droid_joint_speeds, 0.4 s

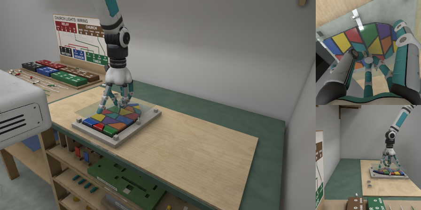R joints -11 36 115 0 29 83, 523 90 94, -1 0 -100, 32 -95 0, 13, tips 0 -12 146, 89 -29 145, 9 13 146, -9 13 147, -97 -31 142. Torso joints 812. Base. Camera 20 -423 438, 75 49 -44, 57 -82 5

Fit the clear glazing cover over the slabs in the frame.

[-0.01, 0.04, 0.00, 0.00, -0.04, 0.04, 1.00, 0.000, -0.003, 0.004, 0.000, 0.000, 0.000, 0.000, 0.000, 0.000, 0.000, -0.003, -0.003, 0.000, 0.000, 0.000, 0.000, 0.000, 0.000, 0.000]
